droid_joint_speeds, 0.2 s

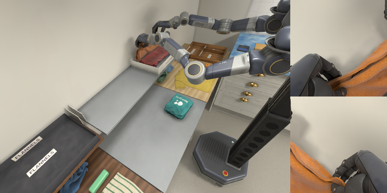R joints 17 75 -60 51 39 -35 20, 804 -100 513, 51 13 -85, 82 22 53, 4, tips 16 40 122, 22 60 125, 4 59 125, -13 55 122, -28 56 109. L joints 15 74 -58 49 39 -34 18, 807 92 507, 51 -14 -85, -82 22 -53, 6, tips 17 -39 123, 20 -60 125, 4 -60 125, -13 -56 122, -28 -57 110. Torso joints 825. Base. Camera 230 884 978, 43 -56 -71, -84 -54 -8

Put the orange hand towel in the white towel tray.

[0.17, -0.10, -0.19, 0.33, -0.08, -0.18, 0.23, 1.00, 0.000, 0.000, 0.000, 0.000, 0.000, 0.000, 0.000, 0.000, 0.000, 0.000, 0.000, 0.000, 0.000, 0.000, 0.000, 0.13, -0.07, -0.19, 0.28, -0.06, -0.23, 0.23, 1.00, 0.000, 0.000, 0.000, 0.000, 0.005, 0.001, 0.000, 0.000, 0.000, 0.000, 0.000, 0.000, 0.000, 0.000, 0.000, -0.001, 0.000, 0.000, 0.00]
